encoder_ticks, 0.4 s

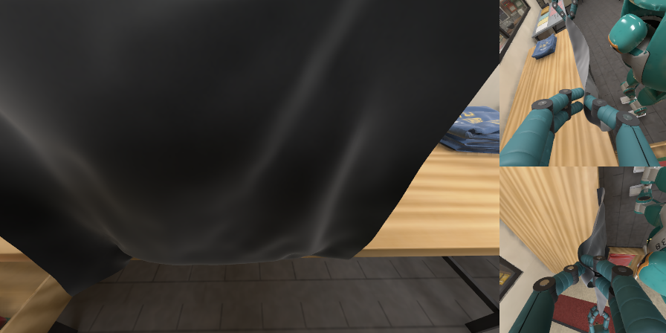R joints 145 94 -106 141 119 -51 -104, 310 -125 1171, 32 48 -82, -95 15 -28, 0, tips 0 -4 147, 12 5 147, -12 5 148. L joints 70 115 -50 125 160 -60 -4, 311 218 1177, 9 -78 -62, -89 21 -40, 0, tips 0 10 146, 12 -6 147, -12 -7 147. Torso joints 486. Base. Head 0 35. Camera 196 0 1059, 82 0 -57, 0 -100 0
3701,3122,838,3654,3397,1465,861,0,0,-4,147,12,5,147,-12,5,148,2845,3353,1481,3473,3864,1368,2008,0,0,10,146,12,-6,147,-12,-7,147,486,0,0,2048,2049,2447

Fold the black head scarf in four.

3653,3104,789,3659,3368,1517,809,0,0,8,141,12,-2,144,-12,-7,143,2805,3338,1441,3489,3842,1417,1955,0,0,-2,140,12,3,143,-12,2,143,486,0,0,2048,2049,2446
